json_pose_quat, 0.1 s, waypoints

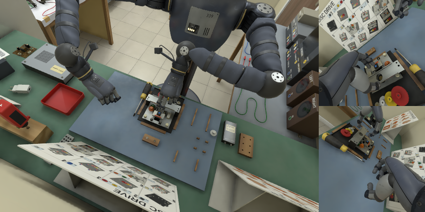R 520 -284 109, 0 0 -100, 15 99 0, 17, tips 17 25 107, 17 70 108, 6 43 74, -10 40 66, -21 39 60. L 442 -62 100, 1 -2 -100, -99 13 -1, 48, tips 15 -15 124, 24 -78 125, 6 -78 125, -10 -41 65, -22 -39 59. Camera 869 -32 708, -54 -6 -84, -26 96 10
{"right": {"position": [0.520, -0.284, 0.109], "rotation": [0.002, 0.076, 0.997, 0.001], "gripper": 0.017, "thumb": [0.017, 0.025, 0.107], "index": [0.017, 0.070, 0.108], "middle": [0.006, 0.043, 0.074], "ring": [-0.010, 0.040, 0.066], "little": [-0.021, 0.039, 0.060]}, "left": {"position": [0.442, -0.062, 0.100], "rotation": [0.002, 0.661, -0.750, 0.010], "gripper": 0.048, "thumb": [0.015, -0.015, 0.124], "index": [0.024, -0.078, 0.125], "middle": [0.006, -0.078, 0.125], "ring": [-0.010, -0.041, 0.065], "little": [-0.022, -0.039, 0.059]}}

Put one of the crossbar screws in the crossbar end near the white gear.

{"right": {"position": [0.521, -0.284, 0.110], "rotation": [0.000, 0.075, 0.997, -0.002], "gripper": 0.018, "thumb": [0.017, 0.025, 0.106], "little": [-0.022, 0.040, 0.059]}, "left": {"position": [0.474, -0.059, 0.108], "gripper": 0.049, "ring": [-0.010, -0.040, 0.066]}}
